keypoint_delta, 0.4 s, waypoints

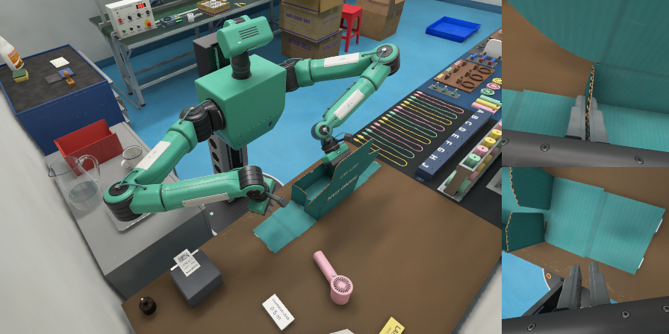R 26 822 602, 27 93 24, -38 33 -86, 11. L 339 866 767, 48 65 -59, -77 0 -63, 2. Base. Camera 931, -4 72 69, 100 5 0

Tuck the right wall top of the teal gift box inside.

R412561394555460519555464552 L498507502506497501499497496 B500500500
